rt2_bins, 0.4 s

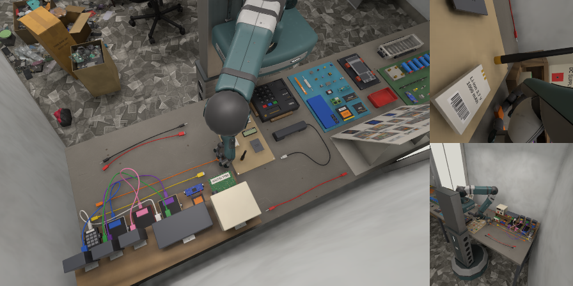R 274 -209 801, -3 -59 -81, 100 -6 0, 6, tips 17 32 107, 18 62 108, 6 43 74. Base. Camera 520 -355 1690, -33 18 -93, 40 92 3

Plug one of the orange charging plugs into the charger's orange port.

0 128 128 128 128 128 128 248 128 129 127 128 127 127 128 128 126 128 128 128
